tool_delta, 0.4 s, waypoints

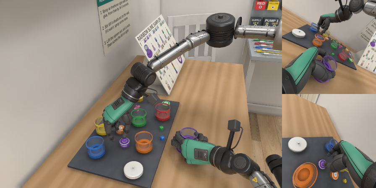R -93 503 549, 0 100 1, -90 1 -43, 10, tips 15 28 125, 15 65 125, 6 43 73, -9 40 66, -22 39 59. L 133 520 563, -2 36 93, 100 -2 3, 41, tips 15 -17 124, 23 -71 125, 6 -74 125, -10 -43 55, -22 -42 51. Base. Camera 558, -2 53 85, 100 4 0

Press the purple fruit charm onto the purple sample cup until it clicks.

R500500522500500500499t500500500i500500500m500501501r500500499l500501499 L500500500500500500485t503467491i498519494m499518494r500500500l500500500 B500500500
